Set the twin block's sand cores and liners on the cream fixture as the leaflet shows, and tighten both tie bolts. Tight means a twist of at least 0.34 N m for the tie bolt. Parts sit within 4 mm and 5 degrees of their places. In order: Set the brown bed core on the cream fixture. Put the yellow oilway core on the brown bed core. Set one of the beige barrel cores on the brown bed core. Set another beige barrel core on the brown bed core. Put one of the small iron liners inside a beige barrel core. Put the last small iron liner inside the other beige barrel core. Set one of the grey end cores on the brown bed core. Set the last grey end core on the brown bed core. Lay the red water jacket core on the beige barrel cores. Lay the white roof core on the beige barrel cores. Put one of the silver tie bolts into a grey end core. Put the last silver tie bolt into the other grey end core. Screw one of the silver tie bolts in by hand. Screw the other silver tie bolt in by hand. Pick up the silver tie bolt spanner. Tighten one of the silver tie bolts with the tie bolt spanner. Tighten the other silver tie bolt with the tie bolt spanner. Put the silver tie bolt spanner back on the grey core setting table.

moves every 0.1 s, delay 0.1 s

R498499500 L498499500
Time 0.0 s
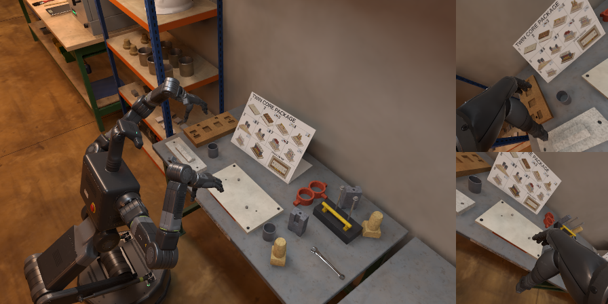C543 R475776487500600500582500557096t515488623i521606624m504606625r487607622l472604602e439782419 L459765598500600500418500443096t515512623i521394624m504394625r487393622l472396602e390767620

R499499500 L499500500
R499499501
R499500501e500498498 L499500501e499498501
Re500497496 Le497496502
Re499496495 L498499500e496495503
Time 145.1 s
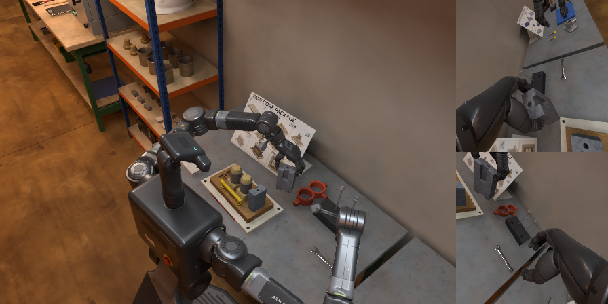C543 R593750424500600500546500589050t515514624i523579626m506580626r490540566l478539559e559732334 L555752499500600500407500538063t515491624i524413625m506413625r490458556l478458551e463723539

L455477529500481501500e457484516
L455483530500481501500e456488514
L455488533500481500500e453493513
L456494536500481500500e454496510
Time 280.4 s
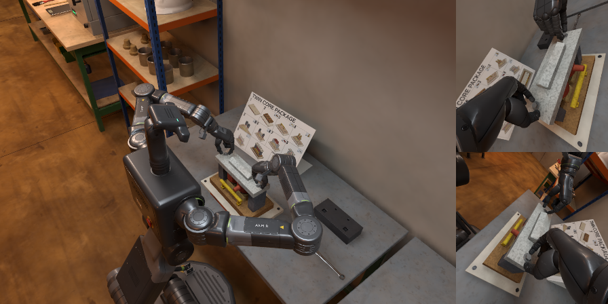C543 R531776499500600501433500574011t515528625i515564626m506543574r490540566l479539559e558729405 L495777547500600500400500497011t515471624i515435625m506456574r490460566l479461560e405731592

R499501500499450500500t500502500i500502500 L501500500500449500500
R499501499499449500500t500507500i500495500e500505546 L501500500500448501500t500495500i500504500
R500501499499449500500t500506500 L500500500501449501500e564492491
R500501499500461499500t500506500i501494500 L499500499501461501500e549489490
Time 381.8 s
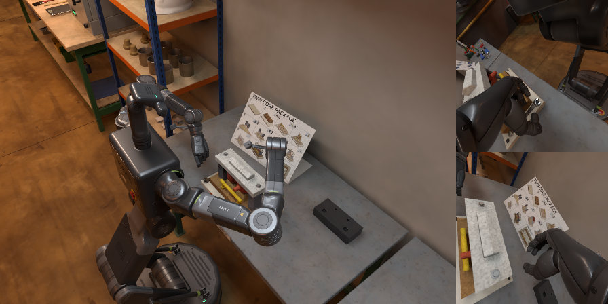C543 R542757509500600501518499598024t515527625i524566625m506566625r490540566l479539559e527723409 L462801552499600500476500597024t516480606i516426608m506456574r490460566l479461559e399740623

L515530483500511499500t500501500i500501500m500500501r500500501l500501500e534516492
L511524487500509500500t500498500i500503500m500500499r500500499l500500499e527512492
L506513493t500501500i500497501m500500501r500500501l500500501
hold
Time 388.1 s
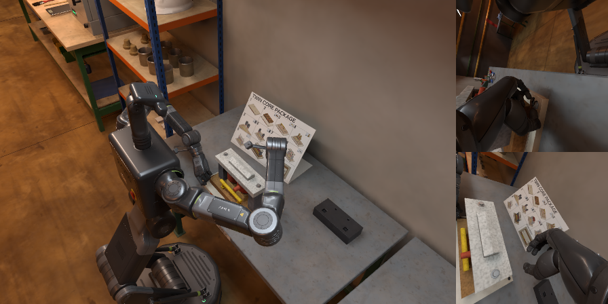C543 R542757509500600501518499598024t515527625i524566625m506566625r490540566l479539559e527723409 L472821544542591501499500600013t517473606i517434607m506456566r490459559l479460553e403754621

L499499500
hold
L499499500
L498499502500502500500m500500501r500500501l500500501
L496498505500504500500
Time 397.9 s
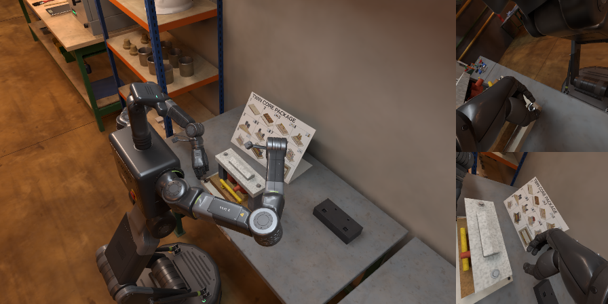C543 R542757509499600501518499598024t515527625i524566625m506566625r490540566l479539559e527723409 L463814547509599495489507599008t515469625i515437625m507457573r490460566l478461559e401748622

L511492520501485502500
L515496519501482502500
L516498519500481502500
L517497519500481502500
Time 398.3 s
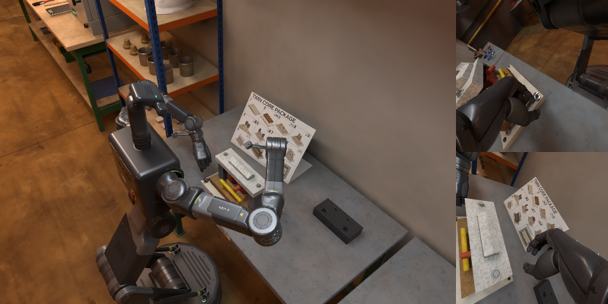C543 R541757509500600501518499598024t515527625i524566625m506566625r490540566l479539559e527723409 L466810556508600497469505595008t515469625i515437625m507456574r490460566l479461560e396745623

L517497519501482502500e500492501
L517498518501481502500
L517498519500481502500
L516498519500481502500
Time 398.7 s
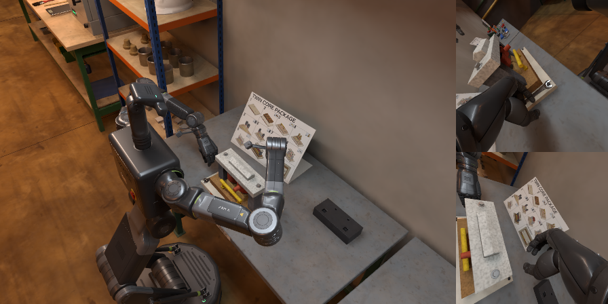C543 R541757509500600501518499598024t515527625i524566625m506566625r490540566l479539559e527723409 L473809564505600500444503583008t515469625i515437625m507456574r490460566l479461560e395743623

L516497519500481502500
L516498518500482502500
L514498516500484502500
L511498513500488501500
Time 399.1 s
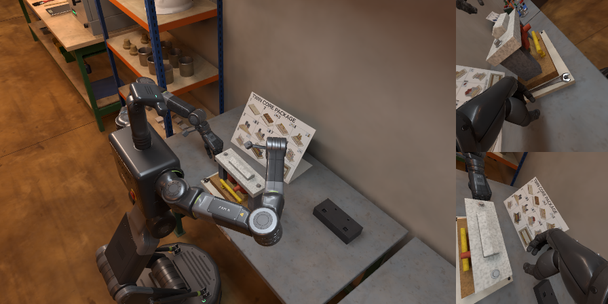C543 R542757509500600501518499598024t515527625i524566625m506566625r490540566l479539559e527723409 L480809572502600500424501565008t515469625i515437625m507456574r490460566l479461560e396742623

L506498507500493500500
L502499503500497500500
hold
hold
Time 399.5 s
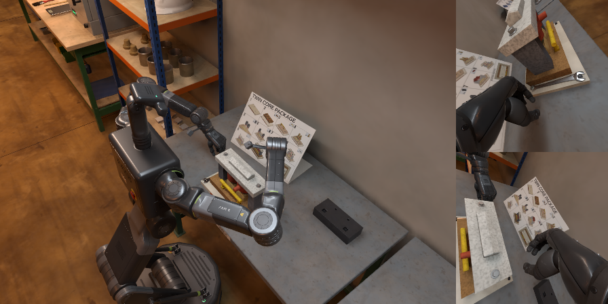C543 R542757509500600501518499598024t515527625i524566625m506566625r490540566l479539559e527723409 L484809575500600500417500555008t515469625i515437625m507456574r490460566l479461560e396742623

hold
hold
L499499499
L498499499
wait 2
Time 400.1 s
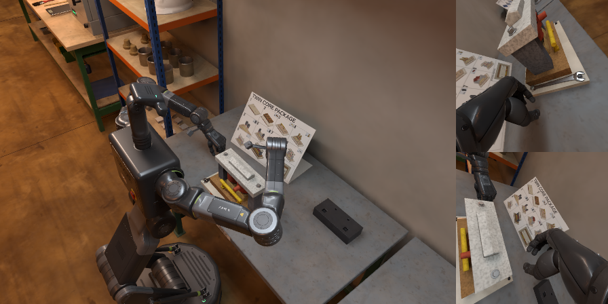C543 R542757509500600501518499598024t515527625i524566625m506566625r490540566l479539559e527723409 L483809575500600500417500555008t515469625i515437625m507456574r490460566l479461560e396742623

hold
Lt502500500i500497501
Lt523494499i499484502m499501510r500501503
Lt543473488i500455495m497481540r499495528l500500512
Lt548454472i504434480m495432549r495459553l494486536
Lt528443458i507440474m496400523r492406536l485447542
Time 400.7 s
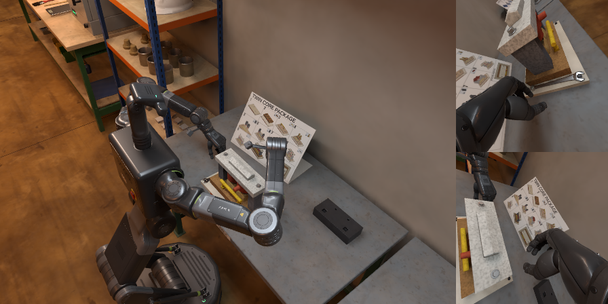C543 R542757509500600501518499598024t515527625i524566625m506566625r490540566l479539559e527723409 L483809575500600500417500555012t547456621i515408626m505451601r490461582l479462566e396742623

Lt501449458i509465479m501408488r492401504l478422517
Lt488467473i508488490m503450475r497433478l485435495
Lt495487487m502484486
Lt499501502i503505505m501514511r501500500l500492494
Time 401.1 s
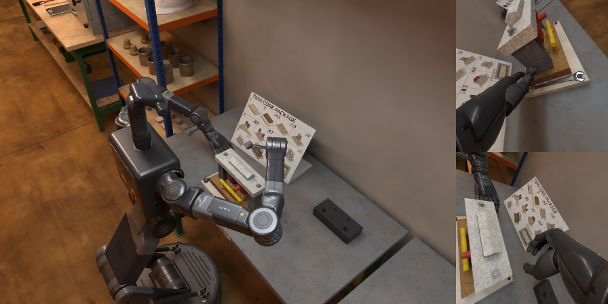C543 R542757509500600501518499598024t515527625i524566625m506566625r490540566l479539559e527723409 L483809575500600500417500555029t560399575i525361602m504349604r482359601l459386594e396742623

Lt495512514i503514512m500570522r503536521l502513508
Lt485517519i503519514m501606490r506588510l510557511
Lt475519515i502521513m501590451r507600465l517579481
Lt479513507i501515508m501545440r505567439l515561457
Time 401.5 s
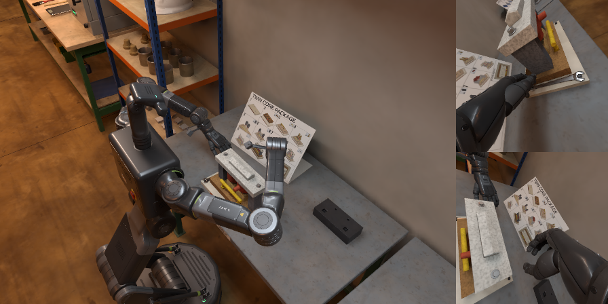C543 R542757509500600501518499598024t515527625i524566625m506566625r490540566l479539559e527723409 L483809575500600500417500555000t551411590i529376614m505438615r486419620l466418605e396742623

Lt486506502i500511505l510525454
Lt496503500
Lt499502501m500500496
L503502500l501500497
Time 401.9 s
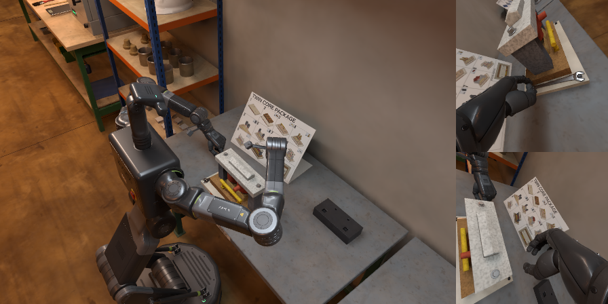C543 R542757509500600501518499598024t515527625i524566625m506566625r490540566l479539559e527723409 L483809575500600500417500555000t533420594i529390621m505460565r490463559l478463556e396742623

L510507503t500502500
L514512505
L514514505
L511514503e513505498
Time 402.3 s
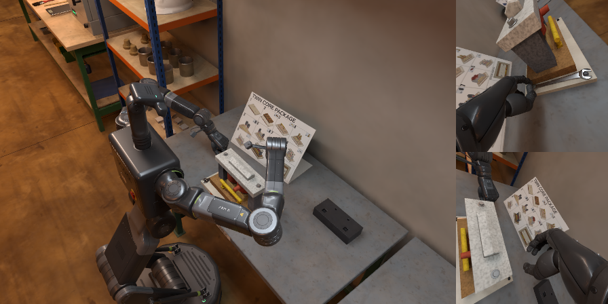C543 R542757509500600501518499598024t515527625i524566625m506566625r490540566l479539559e527723409 L488812576500600500417500555000t533422594i529390621m505460564r490463559l478463554e400744623

L507514501e509503499
L503511500
hold
L499501500
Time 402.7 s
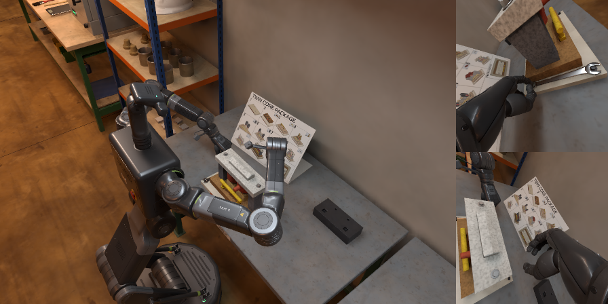C543 R542757509500600501518499598024t515527625i524566625m506566625r490540566l479539559e527723409 L490818577500600500417500555000t533422594i529390621m505460564r490463559l478463554e404746622

hold
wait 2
L499501500
L499503500
L499504500
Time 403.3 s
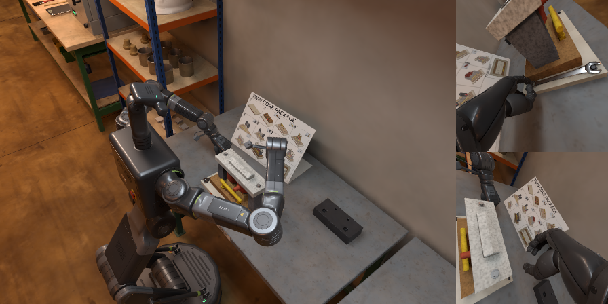C543 R542757509500600501518499598024t515527625i524566625m506566625r490540566l479539559e527723409 L490818577500600500417500555000t533422594i529390621m505460564r490463559l478463554e404746622

L499504500
L499499500i500501501
hold
hold
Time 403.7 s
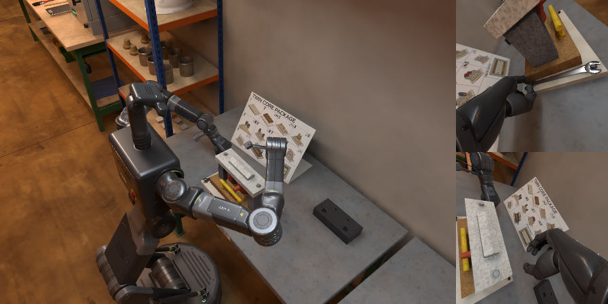C543 R541757509500600501518499598024t515527625i524566625m506566625r490540566l479539559e527723409 L490819577501600500417501555000t533422594i529390621m505460564r490463559l478463554e404747622

L499499500
Li499500500
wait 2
L498500500
L497500500i501500500
L497502500
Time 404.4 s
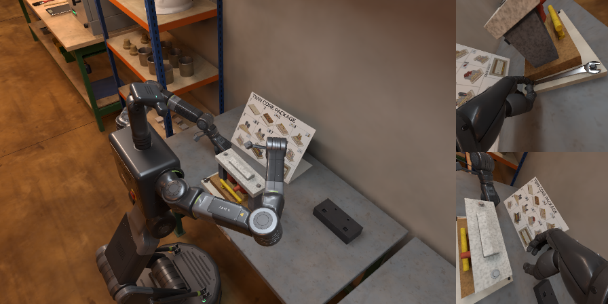C543 R542757509500600501518499598024t515527625i524566625m506566625r490540566l479539559e527723409 L490819577500600500417500555000t533422594i528390621m505460564r490463559l478463554e404746622

L498503500
L499504500
L499504499i500501500
hold
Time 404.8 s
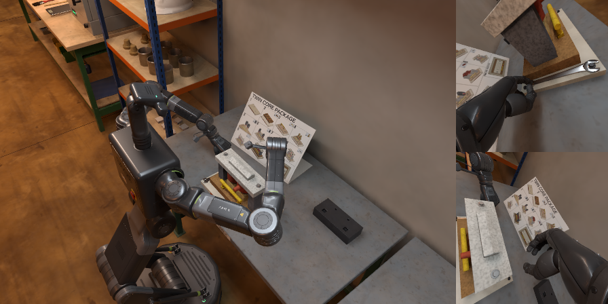C543 R542757509500600501518499598024t515527625i524566625m506566625r490540566l479539559e527723409 L490820577500600500417500555000t533422594i529389621m505460564r490463559l478463554e403747622

hold
L499499500
hold
Li500501501
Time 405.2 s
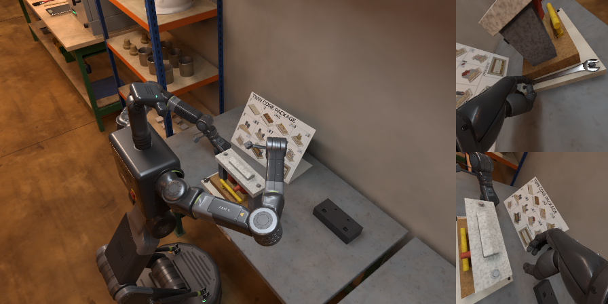C543 R542757509500600501518499598024t515527625i524566625m506566625r490540566l479539559e527723409 L490821577501600500417501555000t533422594i529390621m505460564r490463559l478463554e403747622

hold
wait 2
L497499505
L495499509
L496499513
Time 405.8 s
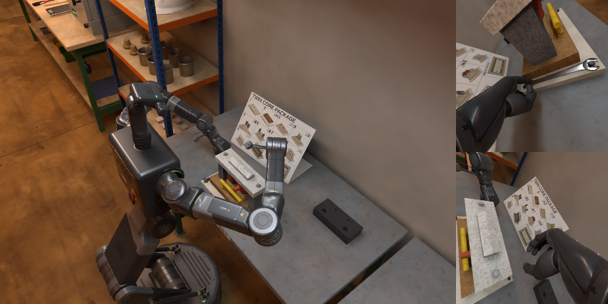C543 R542757509499600501518499598024t515527625i524566625m506566625r490540566l479539559e527723409 L489821578500600500417500555000t533422594i529390622m505460564r490463559l478463554e403747622

L498499513
L504499512i500501500
L509499511
L513499510
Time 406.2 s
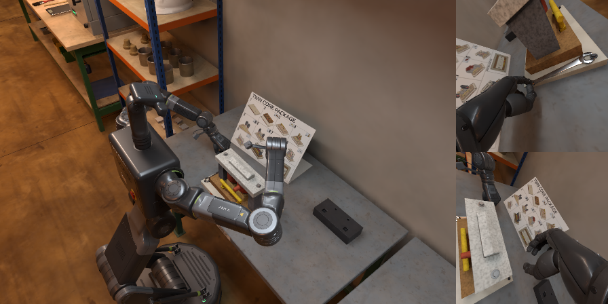C543 R541757509500600501518499598024t515527625i524566625m506566625r490540566l479539559e527723409 L490821583500600500417500555000t533422594i529391622m505460564r490463559l478463554e401747622

L513499510
L513499509
L511499509
L507499505
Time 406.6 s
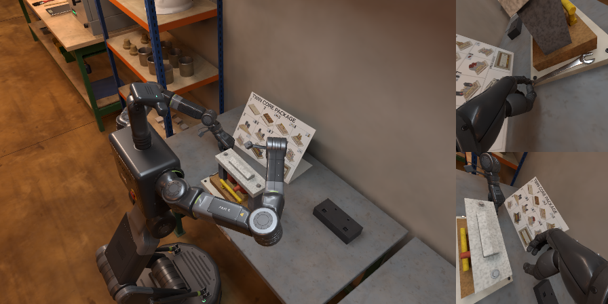C543 R542757509500600501518499598024t515527625i524566625m506566625r490540566l479539559e527723409 L495821587500600500417500555000t533422594i529391622m505460564r490463559l478463554e405748622

Li500499499
L499499500
hold
Li499500500
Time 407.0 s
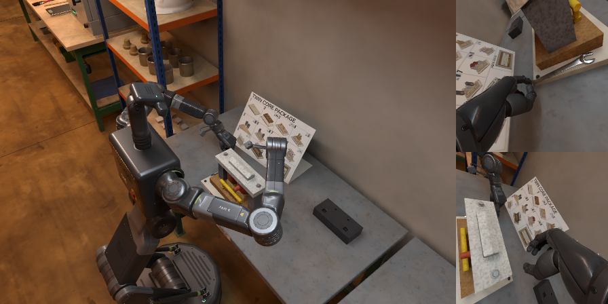C543 R542757509500600501518499598024t515527625i524566625m506566625r490540566l479539559e527723409 L496821588500600500417500555000t533422594i529390621m505460564r490463559l478463554e406748621

L501499502i499501501
L505499505
L509499508
L511499510i500499500
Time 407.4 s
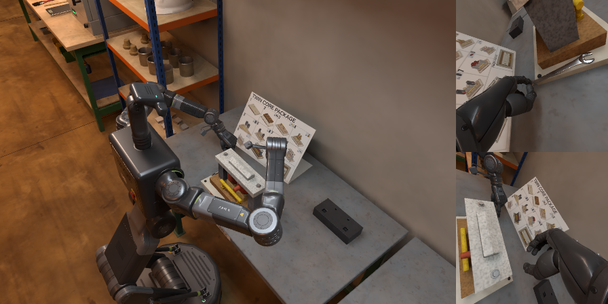C543 R542757509500600501518499598024t515527625i524566625m506566625r490540566l479539559e527723409 L498821590500600500417500555000t533422594i528391622m505460564r490463559l478463554e407749621

L512499510
L513499510e511499498
L512499510
L512499510i500499499
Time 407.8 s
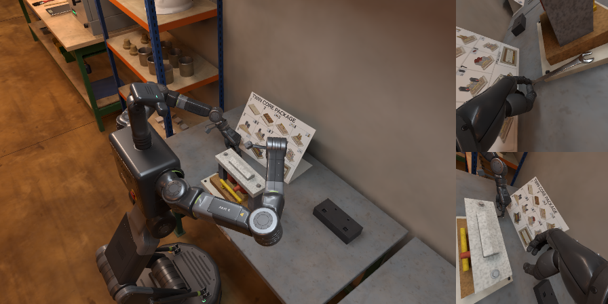C543 R542757509500600501518499598024t515527625i524566625m506566625r490540566l479539559e527723409 L503821594500600500417500555000t533422594i528390622m505460564r490463559l478463554e411750620

L512499509
L511499508
L507498506
L503499503
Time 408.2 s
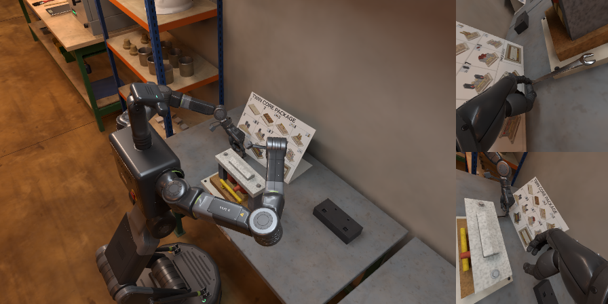C543 R542757509500600501518499598024t515527625i524566625m506566625r490540566l479539559e527724409 L509821598500600500417500555000t533422594i529390621m505460564r490463559l478463554e415751619

hold
hold
hold
L500498500500502500500i501500501
L501497501500504500500
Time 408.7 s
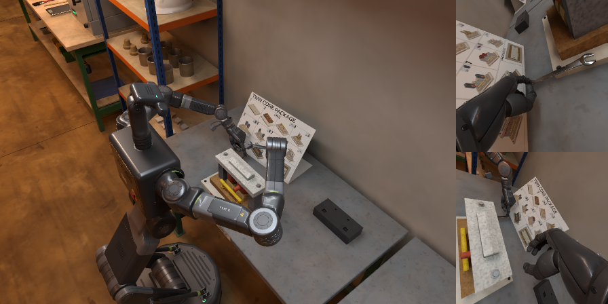C543 R542757509500600501518499598024t515527625i524566625m506566625r490540566l479539559e527724409 L509821598500600500417500556000t533422594i529390621m505460564r490463559l478463554e416751619

L501497502499505500500
L501497502500506500500i500499500
L501497502500506500500
L502497502500506499500i500499499
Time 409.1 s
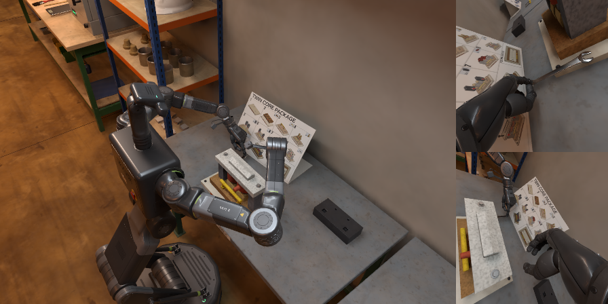C543 R542757509500600501518499598024t515527625i524566625m506566625r490540566l479539559e527724409 L510820599500600500422500562000t533422594i529389622m505460564r490463559l478463554e418752618

L502497502500506499500
L502496501500506500500
L502495501500506500500i500501500
L502495502500507500500
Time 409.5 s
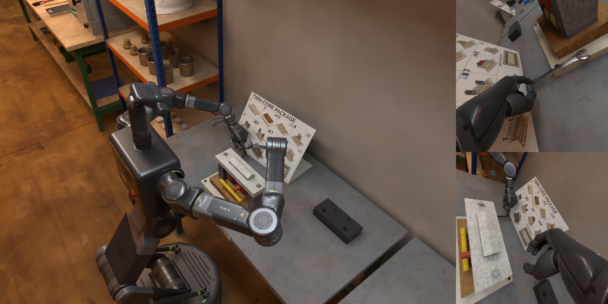C543 R542757509500600501518499598024t515527625i524566625m506566625r490540566l479539559e527724409 L511819600500600499427501569000t533422594i529389621m505460564r490463559l478463554e420753617

L502495502500507500500i499501500
L502496501500506500500
hold
L499498500
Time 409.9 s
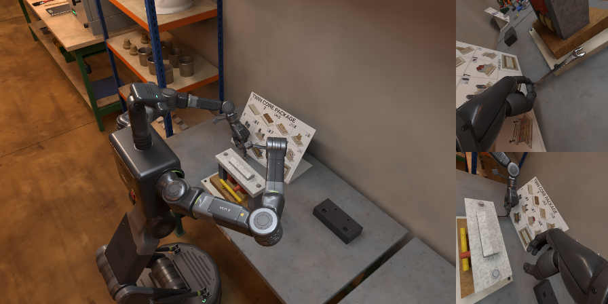C543 R542757509500600501518499598024t515527625i524566625m506566625r490540566l479539559e527724409 L512818601500600500434501575000t533422594i528390621m505460564r490463559l478463554e423753616

hold
hold
hold
L499492497
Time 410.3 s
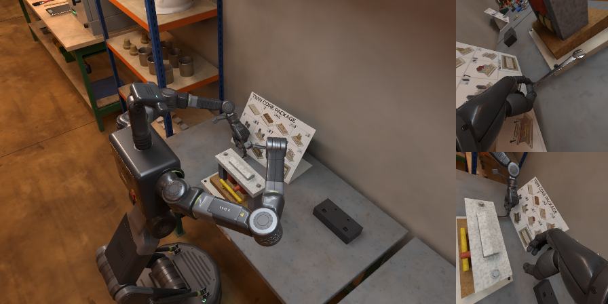C543 R542757509500600501518499598024t515527625i524566625m506566625r490540566l479539559e527724409 L512817601500600500434501575000t533422594i528390621m505460564r490463559l478463554e424753616

L498486492500500499500
L497486480501501497500e494491504
L496492470501501496500e493492504
L496495463501501495500
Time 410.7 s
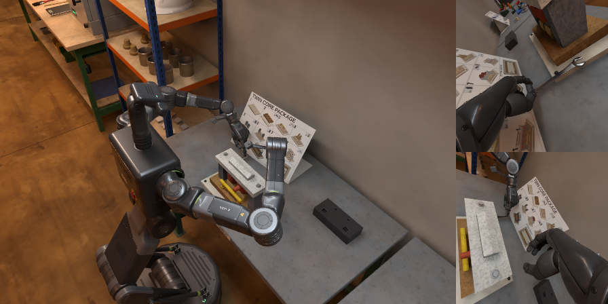C543 R542757509500600501518499598024t515527625i524566625m506566625r490540566l479539559e527723409 L512813595503600500434502575000t533422594i528390621m505460564r490463559l478463554e422751617

L496497462501501495500
L497496467500502496500
L497497474500502497500
L498498486
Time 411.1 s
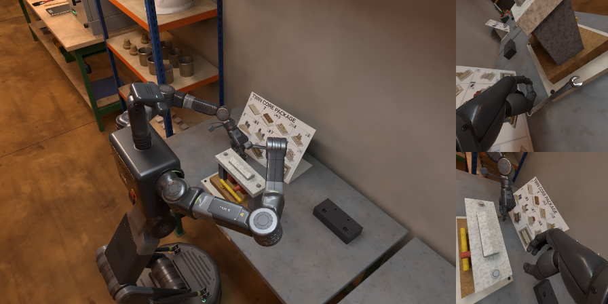C543 R542757509499600501518499598024t515527625i524566625m506566625r490540566l479539559e527723409 L511812581509600501436505577000t533422594i528390621m505460564r490463559l478463554e420749618

L498498495500500499500
hold
hold
hold
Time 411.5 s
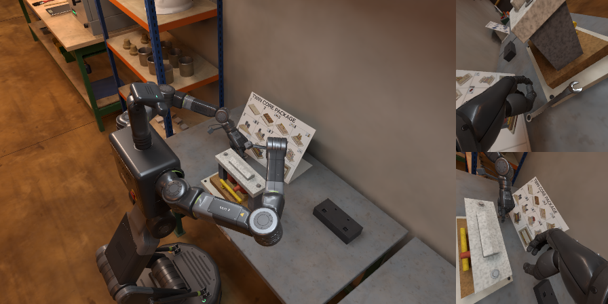C543 R542757509499600501518499598024t515527625i524566625m506566625r490540566l479539559e527723409 L511812578510599502436505577000t533422594i528390621m505460564r490463559l478463554e420749618

Lt500501503m500500501
Lt499515516i499501502m500501513r500499500
Lt494538529i497502502m500490541r500499501l500500501
Lt489573529i496504503m500459557r500499503
Lt485572515i496505502m501436546r500498506l501499504
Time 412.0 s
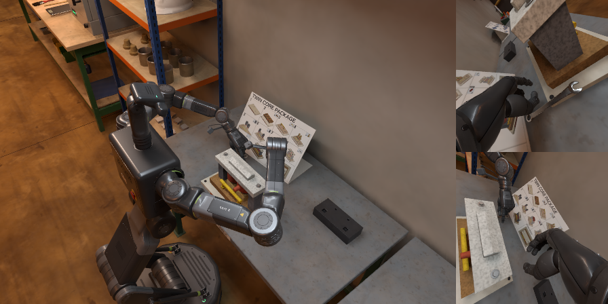C543 R542757509500600501518499598024t515527625i524566625m506566625r490540566l479539559e527723409 L511812578510599502436505577004t531444616i526391623m505459591r490462559l478463555e420749618

Lt488547503i498503501m501444522l501499503
Lt492524496i499501500
Lt496512497i500499500m500488499l500499501
Lt498509498i500500501r500499501l500499501
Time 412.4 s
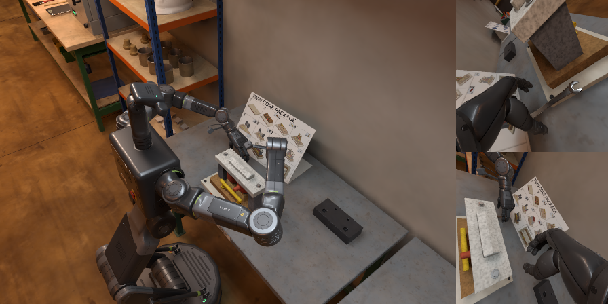C543 R542757509500600501518499598024t515527625i524566625m506566625r490540566l479539559e527723409 L511812578510599501436505577094t516505625i524395624m506397626r490460565l479462558e420749618

Li500500501m500497500
hold
hold
hold
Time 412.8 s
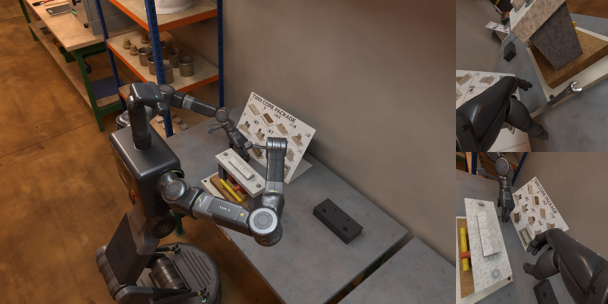C543 R542757509500600501518499598024t515527625i524566625m506566625r490540566l479539559e527723409 L511812578510599502436505577096t515512623i524395625m506393625r490460566l478461559e420749618

L499505500t500497501i500504501m500504500
L499510500t500491502i500509501m500510500
L498512501t500489501i500511500m500512500
L498511501500499500500t500488500m500512500
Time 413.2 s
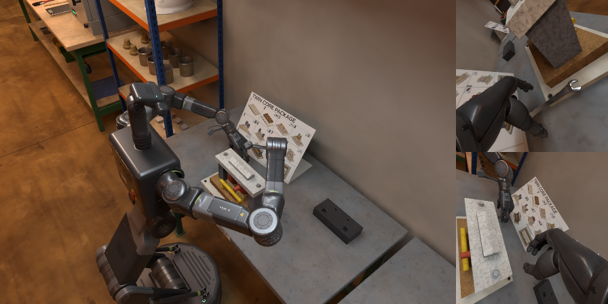C543 R542757509500600501518499598024t515527625i524566625m506566625r490540566l479539559e527723409 L511815578510599501436505577091t515507625i523403627m506400625r490459566l478461559e420751617

L499510501t500490500i500507499m500512500
L499508500t500489500i500510500m500512500
L499507500t500487500i500512500m500512500e502501499
L499506500t500489500i500512500m500512500
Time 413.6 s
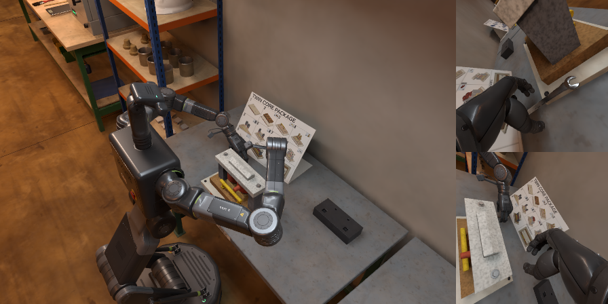C543 R542757509500600501518499598024t515527625i524566625m506566625r490540566l479539559e527723409 L511819579510600501436505576064t515493625i523414626m506415625r490459566l478461559e420753617

L499504500t500490500i500512500m500512500
Lt500491500i500512500m500512500
Lt500491500i500507500m500505500
Lt500491500i500506500m500505500
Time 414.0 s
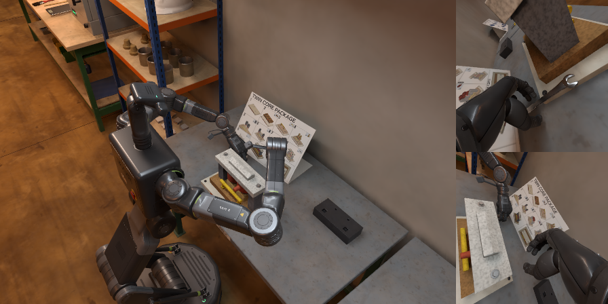C543 R542757509500600501518499598024t515527625i524566625m506566625r490540566l479539559e527723409 L511821579510600502436505576036t515481625i523429626m506430626r490459566l478461559e421753617

Lt500499499i500502499m500503499
Lt500495499i500505499m500506499r500500498l501500498
Lt500501500i501500500m501500500r500500501l501500501
Lt500495500i500501500m500501500r500501500l501500500
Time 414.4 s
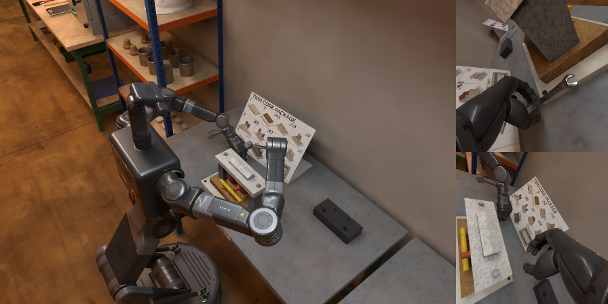C543 R542757509499600501518499598024t515527625i524566625m506566625r490540566l479539559e527723409 L511821579510600502436505576026t515475624i523434625m506434625r490459565l479461558e421753617

L499499499t500498501i500501501m500501501r500500501l500500501
Lt500496500i500504500m500504500
Lt500496500i500504500m500505500
Lt500495500i500505500m500505500
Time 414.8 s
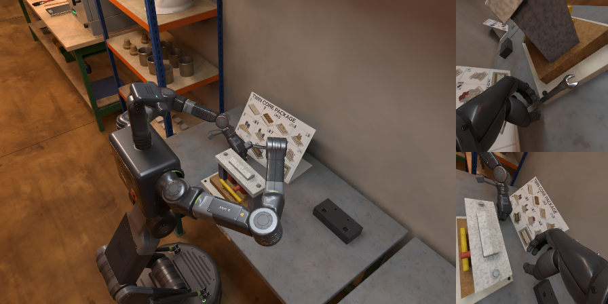C543 R542757509499600501518499598024t515527625i524566625m506566625r490540566l479539559e527723409 L511821578510600502436505576021t515472625i524436625m506436625r490460566l479461559e421753617

Lt500495500i500505500m500505500
Lt500496500i500505500m500505500
Lt500495500i500505500m500505500
Lt500499500i500501500m500501500
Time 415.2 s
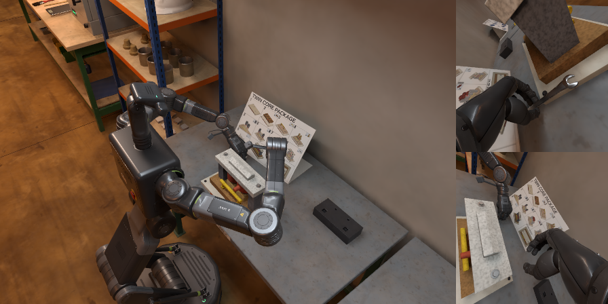C543 R542757509500600501518499598024t515527625i524566625m506566625r490540566l479539559e527723409 L511821578510600502436505576011t515467625i524441626m506442626r490460566l479461559e421753617

Lt500494498i499502499m500502499
L499499500t501490496i499504498m500503497r500500497l501500498
Lt501489496m500504497
Lt501489497i499506498m500505498r500500497l501500497
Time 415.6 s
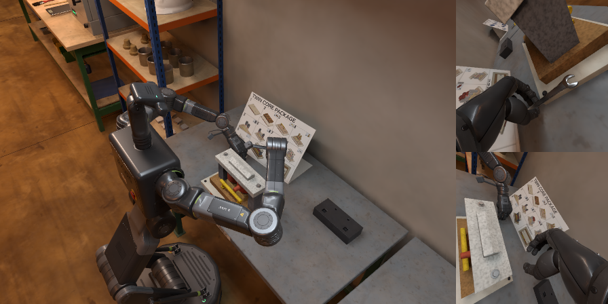C543 R542757509499600501518499598024t515527625i524566625m506566625r490540566l479539559e527723409 L511821578510600502436505576009t515466624i524442625m506442625r490460564l479461558e421753617

Lr500500497l501500497
hold
Lr500500497l500500498
Lr500500497l500500498
Lt501488496i499506498m499506497l500500498
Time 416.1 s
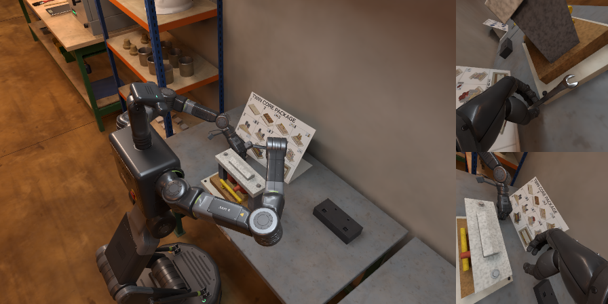C543 R542757509500600501518499598024t515527625i524566625m506566625r490540566l479539559e527723409 L511821578510600502436505576009t515466624i524442625m507442625r490460560l479461555e421753617

Lt501482494i498509497m499509496r500499498l500499498
L499498500r500499498
L499495500l500499499
L499491500i499509497r500499498l500499499
L499489500
